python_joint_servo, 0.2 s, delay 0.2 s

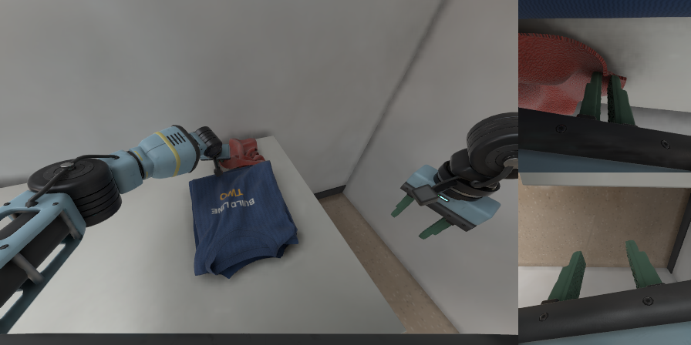R joints 118 74 -86 128 -86 94 -69, 386 -334 964, 0 1 -100, 84 53 0, 50. L joints 105 15 -97 50 61 -51 52, 756 167 819, 55 3 -84, -6 100 0, 9. Torso joints 410. Base. Head 0 46. Camera 192 0 1318, 70 0 -72, 0 -100 0
right.servo_j([2.061, 1.296, -1.506, 2.231, -1.500, 1.636, -1.198])
right.gripper.move(0.050)
left.servo_j([1.824, 0.263, -1.688, 0.870, 1.068, -0.896, 0.902])
left.gripper.move(0.009)
torso.move(0.410)
base.move(0.000, 0.000, 0.000)
head.move(0.001, 0.798)

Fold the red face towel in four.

right.servo_j([2.061, 1.295, -1.506, 2.229, -1.500, 1.637, -1.198])
left.servo_j([1.820, 0.248, -1.688, 0.859, 1.062, -0.894, 0.908])
left.gripper.move(0.001)
head.move(0.001, 0.799)
